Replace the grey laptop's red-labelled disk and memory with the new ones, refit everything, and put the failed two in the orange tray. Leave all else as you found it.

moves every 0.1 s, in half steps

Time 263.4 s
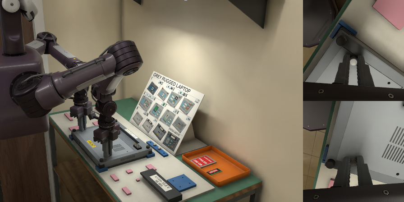C522 R457689565500600500565500576011e479573511 L421689625500600500554500584012e372594673

R501498496500608500500 L498498499502606501500e510488497
R501498496500608500500 L498498499500608500500
R501498496500606500500e509522491 L498498499500608500500
R501498496500606500500 L498498499503606500500
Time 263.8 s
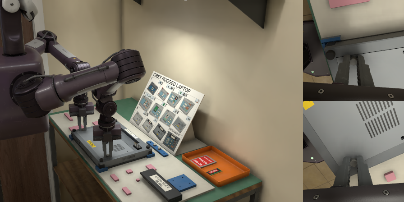C522 R457689565500600500600500505011e481578508 L421689625500600500598500518012e373593673

R499498494500606500500 L498498499503606500500
R499498494500606500500 L498498499502608501500e506488499
R499498494500608500500e505520494 L497498498500608500500
R498498496500608500500 L497498498500606500500
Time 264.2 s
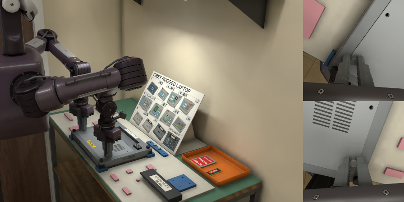C522 R457689565500600500579500439011e483583505 L421689625500600500587500450012e373591673

R498498496500606500500 L497498498502606501500
R498498496500606500500 L497498498502608501500e510488497
R498498496500606500500 L497498498500608500500
R498498496502608501500e503518492 L497498498500606500500
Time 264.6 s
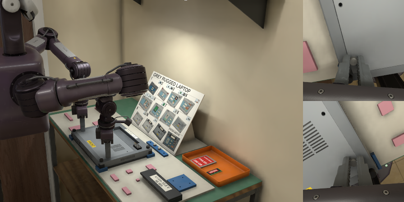C522 R457689565501600500501500400011e484588504 L421689625500600500514500401012e374589672

R498498496502608501500 L497498498500606500500
R498498496502606501500 L497498498500608500500e509488494
R497498498502606501500 L498498499502608501500
R497498498500606500500e500502500 L498498499502606501500e503500502
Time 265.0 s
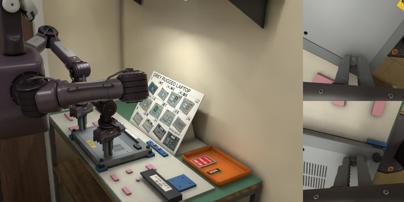C522 R457689564500600500428500431011e485592502 L421689625500600500438500422012e375587672

R497498498500606500500e499490504 L498498499500606500500
R498498499500608500500 L498498499500608500500
R498498499500608500500e501506498 L498498499500606500500
R498498499501606498500e500490500 L498498499500606500500
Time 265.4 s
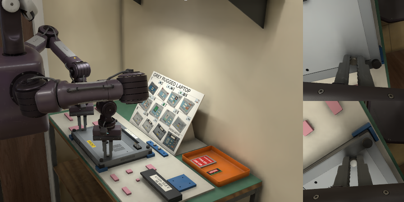C522 R457689564500600500400500495011e485592502 L421689625500600500402500481012e375586672

R498498499501604498500 L498498499501606498500
R498498499501596498500e502508497 L498498499501596498500
R498498499500580500512 L498498499500580500511
R498498499500548500500 L498496499500548500500
